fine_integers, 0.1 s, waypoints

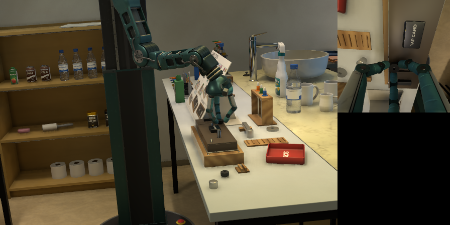R 383 329 912, 0 0 -100, -46 -89 0, 24, tips 0 -20 151, 18 10 152, -17 10 152. Base. Camera 1933 43 1373, -96 6 -26, 8 99 -7
38300,32895,91224,30485,-7456,-24,2371,0,-1982,15150,1787,1032,15199,-1732,1000,15219,0,0,0

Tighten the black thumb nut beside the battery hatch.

38309,32902,91293,31198,2058,-68,2692,0,-2091,15143,1831,1000,15173,-1897,1079,15212,-63,0,-1
